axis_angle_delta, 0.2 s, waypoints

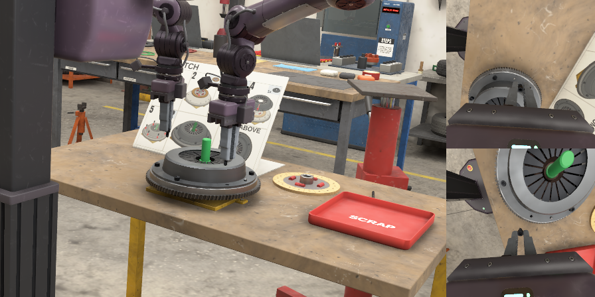R 318 -214 939, 1 0 -100, 100 -9 1, 12. L 422 38 940, 1 0 -100, 97 25 1, 11. Base. Camera -870 -909 1296, 83 50 -24, 53 -84 9

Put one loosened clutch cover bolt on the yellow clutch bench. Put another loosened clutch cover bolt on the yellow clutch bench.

right position: -2.8 -0.7 -1.2; rotation: 0.00 0.01 -1.00 16.0; gripper: 0.0
left position: -4.2 2.8 -0.9; rotation: 0.18 0.52 0.83 0.9; gripper: 0.0
base: 0.0 0.0 0.0
